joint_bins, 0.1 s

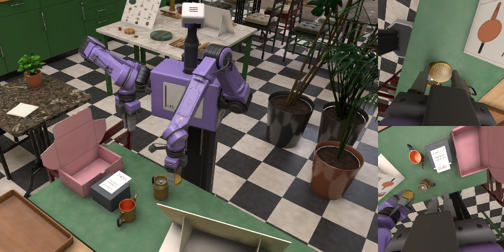R joints 137 30 68 99 95 108 -133, 445 -89 327, 0 1 -100, -37 -93 -1, 16. L joints 156 -14 14 108 23 -53 118, 463 113 152, 0 0 -100, 100 4 0, 55. Torso joints 716. Base. Camera 1367 506 1089, -77 -29 -57, -38 92 4

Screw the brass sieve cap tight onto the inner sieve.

128 128 128 127 128 129 127 41 128 130 136 126 121 127 159 119 128 128 128 128
